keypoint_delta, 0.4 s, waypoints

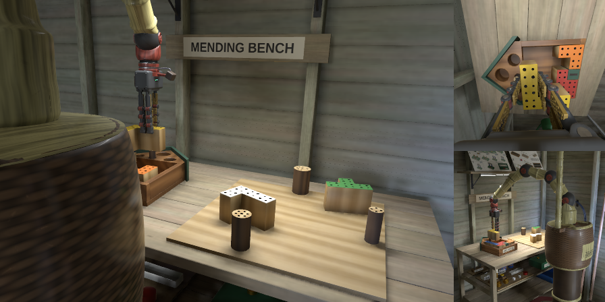R -245 208 1080, 1 100 -1, -33 0 -95, 38. Base. Camera 1240, 1 26 97, 100 -3 0

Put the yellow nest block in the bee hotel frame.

R503542502496501492501501509 B500500500
